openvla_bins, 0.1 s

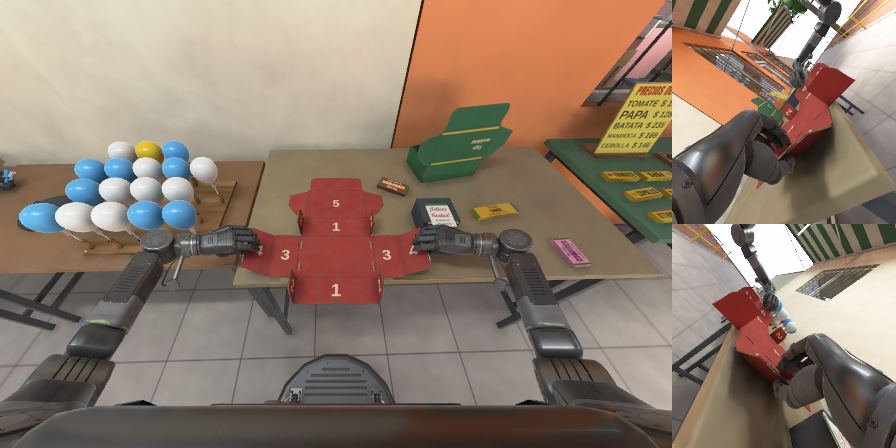R 258 77 682, -53 22 82, -82 -36 -44, 18, tips 15 33 122, 21 65 124, 4 67 124, -12 65 121, -27 67 109. L -257 78 682, 54 22 81, -82 36 45, 19, tips 15 -33 123, 21 -66 124, 4 -67 124, -13 -65 122, -28 -67 109. Base. Head 0 50. Camera 632, 0 -63 -78

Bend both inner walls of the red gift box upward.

127 128 128 128 128 128 0 128 130 126 128 126 127 128 127 127 128 128 128 128 128 128 129 128 128 128 128 128 0 128 124 126 128 130 127 128 130 127 128 128 128 128 128 128 128 128 128 128 128
